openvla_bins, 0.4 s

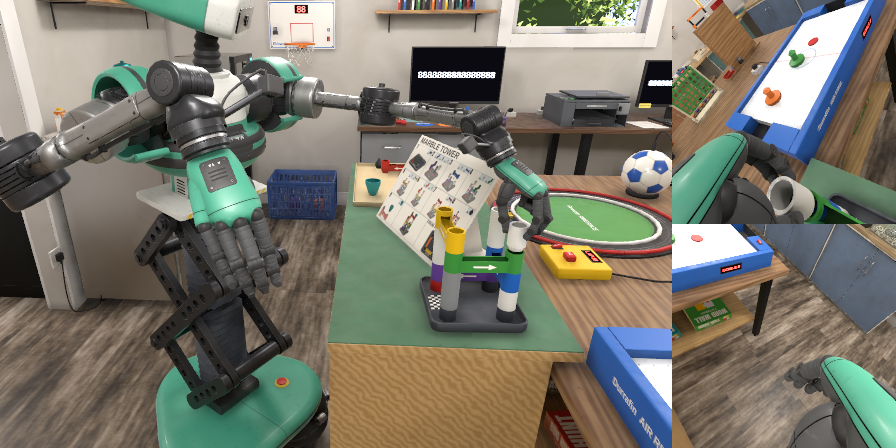R -100 34 607, 15 75 65, 38 56 -73, 96, tips 15 -12 123, 21 106 124, 4 106 125, -13 107 122, -28 104 102. L 356 11 914, 0 93 36, -78 -23 59, 27, tips 15 -25 124, 24 -67 126, 5 -67 125, -10 -43 55, -22 -42 51. Base. Camera 1338, 0 -92 -38

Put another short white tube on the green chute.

128 128 128 128 128 128 255 128 128 128 128 128 128 128 128 128 128 128 128 128 128 128 128 139 132 128 128 128 33 128 128 128 128 128 128 128 128 128 128 128 128 128 128 128 128 128 128
